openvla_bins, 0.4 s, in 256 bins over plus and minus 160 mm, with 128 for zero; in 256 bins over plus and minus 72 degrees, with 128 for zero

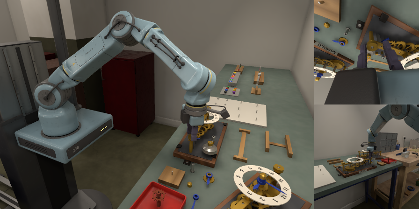R 119 105 664, 0 92 40, -16 -40 90, 35. Base. Camera 461, 0 -91 -41

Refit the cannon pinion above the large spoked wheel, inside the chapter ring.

128 117 119 128 125 127 123 128 128 128
